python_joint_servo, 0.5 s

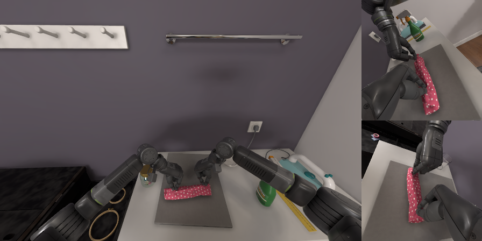R joints 67 33 -66 91 80 -76 -12, 478 -90 305, -16 -14 -98, 40 90 -19, 0, tips 15 38 125, 17 50 125, 7 45 62, -10 43 56, -22 42 51. L joints 49 25 -45 95 73 -81 -25, 453 44 297, -8 -2 -100, -24 97 0, 0, tips 14 -40 125, 17 -53 126, 7 -45 63, -10 -43 56, -22 -42 51. Torso joints 327. Base. Camera 95 4 821, 89 4 -45, 4 -100 0
right.servo_j([1.167, 0.574, -1.149, 1.587, 1.394, -1.324, -0.215])
right.gripper.move(0.000)
right.move_thumb(0.015, 0.038, 0.125)
right.move_index(0.017, 0.050, 0.125)
right.move_middle(0.007, 0.045, 0.062)
right.move_ring(-0.010, 0.043, 0.056)
right.move_little(-0.022, 0.042, 0.051)
left.servo_j([0.861, 0.437, -0.783, 1.658, 1.266, -1.422, -0.438])
left.gripper.move(0.000)
left.move_thumb(0.014, -0.040, 0.125)
left.move_index(0.017, -0.053, 0.126)
left.move_middle(0.007, -0.045, 0.063)
left.move_ring(-0.010, -0.043, 0.056)
left.move_little(-0.022, -0.042, 0.051)
torso.move(0.327)
base.move(0.000, 0.000, 0.000)

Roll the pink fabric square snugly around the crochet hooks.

right.servo_j([1.172, 0.481, -1.127, 1.329, 1.484, -1.355, -0.292])
right.move_thumb(0.017, 0.054, 0.119)
right.move_index(0.020, 0.034, 0.118)
left.servo_j([0.925, 0.358, -0.774, 1.384, 1.388, -1.483, -0.577])
left.move_thumb(0.016, -0.058, 0.119)
left.move_index(0.019, -0.035, 0.119)
left.move_middle(0.007, -0.044, 0.063)
left.move_ring(-0.010, -0.044, 0.055)
left.move_little(-0.021, -0.041, 0.052)
